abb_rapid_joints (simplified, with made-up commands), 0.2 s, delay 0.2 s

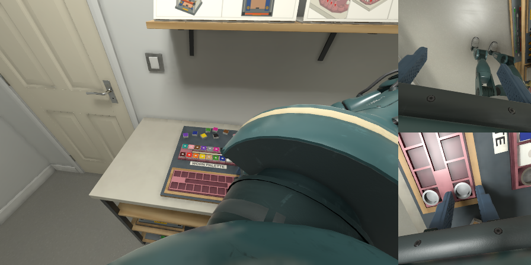R joints 70 118 -120 130 -115 38 -12, 166 -436 51, 15 9 -99, 50 -87 0, 35. L joints -5 120 15 118 121 -83 32, 347 350 357, 0 0 -100, 0 -100 0, 110. Torso joints 494. Base. Head -52 41. Camera 81 -66 590, 47 -59 -66, -78 -62 0
T_ROB_R: MoveAbsJ [70.0,117.8,-120.3,129.6,-114.8,38.5,-12.2], v10, fine, tool0;
T_ROB_R: g_MoveTo 34.6;
T_ROB_L: MoveAbsJ [-5.1,120.4,15.5,118.1,120.9,-83.5,32.1], v10, fine, tool0;
T_ROB_L: g_MoveTo 110.0;
Set_torso [493.9];
Set_base [0.0,0.0,0.0];
Set_head [-51.7,41.3];

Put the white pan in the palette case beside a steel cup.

T_ROB_R: MoveAbsJ [70.3,119.2,-115.2,119.6,-100.1,42.7,-16.1], v300, fine, tool0;
Set_base [-0.1,-0.1,0.0];
